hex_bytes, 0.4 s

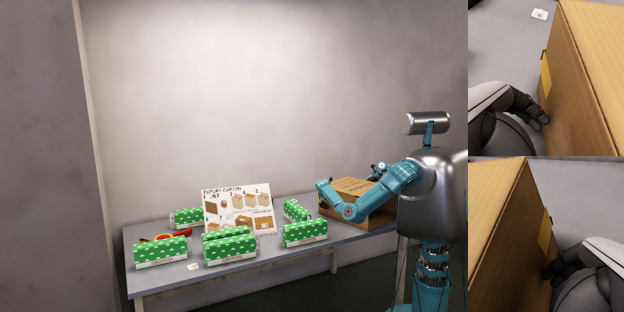R 866 742 2074, -42 63 -65, -44 49 75, 72, tips 14 1 125, 20 89 125, 4 88 125. L 585 743 1879, 75 63 17, 56 -49 -67, 70, tips 8 -3 124, 20 -88 126, 4 -88 125. Base. Camera 1607, -1 21 98, 100 5 0

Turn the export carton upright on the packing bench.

7F08097F38077EE8077C97F27F87F97FE7FD7F48008008007F87FE7EC7ED7F47E66F67F97CF8007F98157FF80080F800800800800
